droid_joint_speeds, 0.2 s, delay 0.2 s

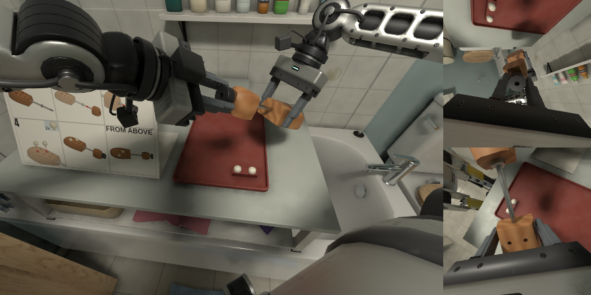R joints 119 76 -117 101 -54 83 -78, 390 -311 161, -7 50 -87, 99 14 1, 73. L joints 113 19 -101 112 -91 22 -11, 368 -160 260, 14 -84 -52, 86 -16 49, 34. Torso joints 372. Base. Head -26 46. Camera 113 -35 426, 62 -30 -72, -43 -90 0

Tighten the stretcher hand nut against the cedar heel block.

[-0.01, 0.00, -0.01, 0.00, -0.01, -0.02, -0.01, 0.42, 0.02, 0.01, -0.06, 0.02, -0.03, -0.07, -2.06, 0.73, 0.007, 0.000, 0.000, 0.00, 0.00, 0.00]
